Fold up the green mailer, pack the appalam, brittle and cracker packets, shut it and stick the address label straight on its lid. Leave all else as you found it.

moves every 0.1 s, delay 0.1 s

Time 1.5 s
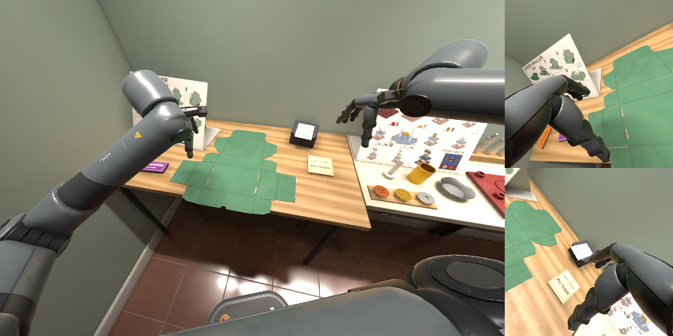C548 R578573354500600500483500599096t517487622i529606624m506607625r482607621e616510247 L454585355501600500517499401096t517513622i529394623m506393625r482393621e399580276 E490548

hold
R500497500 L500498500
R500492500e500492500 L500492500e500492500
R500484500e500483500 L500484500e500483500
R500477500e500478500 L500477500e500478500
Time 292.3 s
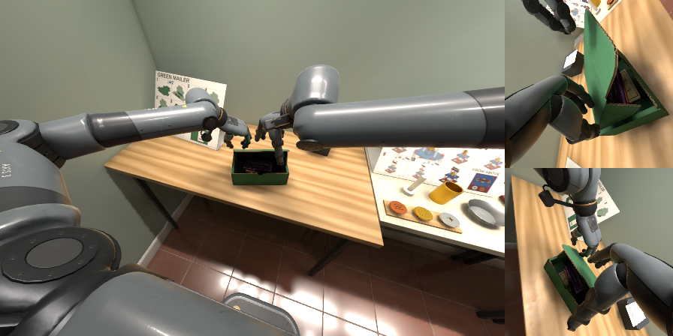C547 R516579345500600500458500591096t517487622i529605624m506607625r487540567e600516272 L489604378491596526402495481029t517476623i526430624m506432625r487460567e401548307 E518547

L501500500t501493499i500503500m500505499r500500498
L500499499500500500500t500499500i500501500m500501500r500500499
Lt500496500i500502500m500502500
Lt499502501i500500501m500498501r500500501
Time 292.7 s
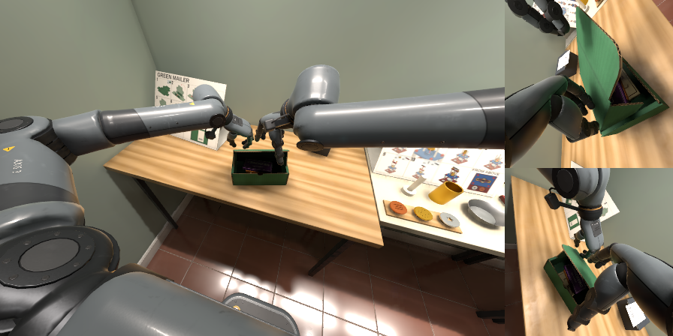C547 R516579345500600500458500591096t517487622i529605624m506607625r487540567e601516272 L491604378486595528402489486021t517472623i525433624m506435624r487460566e403549309 E518547

R501505498 Li500499500m500498500
R501521490
R501537482 L503500502
R500543477 L515501509
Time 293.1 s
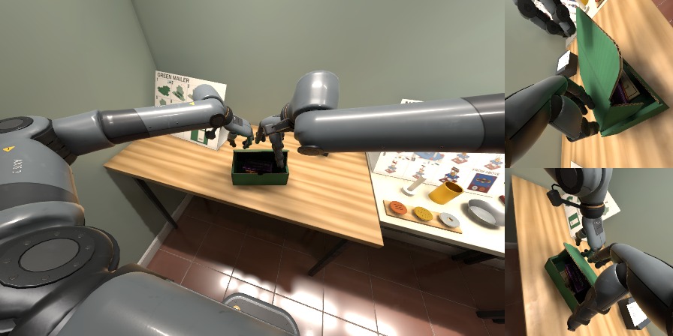C547 R516583344500600500458500591096t517487622i529605624m506607625r487540567e602518272 L491604378486595528402490486024t517473624i525433625m506433624r487460567e403549309 E518547

R500543477e508520503 L526504515
R501544480e506523504 L529511516i500501500
R500544483e506528505 L525517512
R500544486e503529506 L516519507
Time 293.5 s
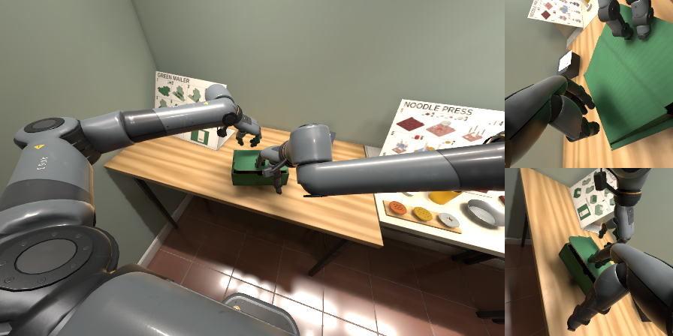C547 R516602335500600501458500591096t517487622i529606624m506607625r487540567e605527274 L500607383486595527402489486024t516474624i525433624m506433624r487460567e411553315 E518547

R499538489 L507517503501501500500
R499522493 L501515501
R500509499m500498500 L500510499
R500512502 L500505499
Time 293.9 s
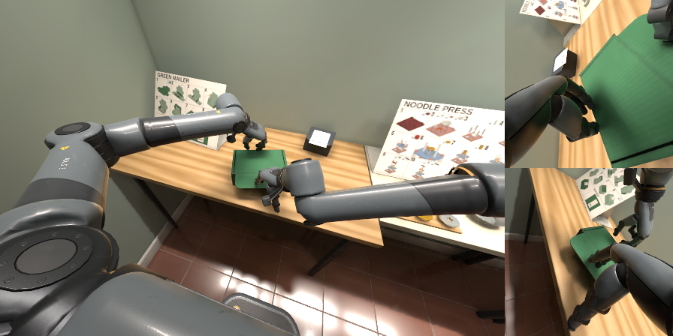C547 R516617330500600501458499591096t517487622i529606624m506609624r487540567e606538276 L504614386486595528401490486024t516474624i525434624m506433624r487460567e415558318 E518547

R500519503 L499505500i500499501
R500522502m500497501 Li500498501
R501522501
R502521498498501500500 Li500497501
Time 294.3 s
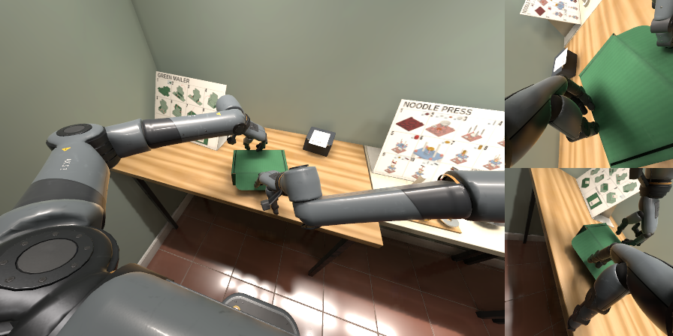C546 R516623331500600502457498590096t517486622i529606624m506606624r487540567e605544277 L505614386486595529401490486023t516474624i525435624m506433624r487460567e415558318 E518547

R501520497 Li500496501
R501520498m500503500
R502516500e498507502
R502509502m500505500e498501502 Li500495501
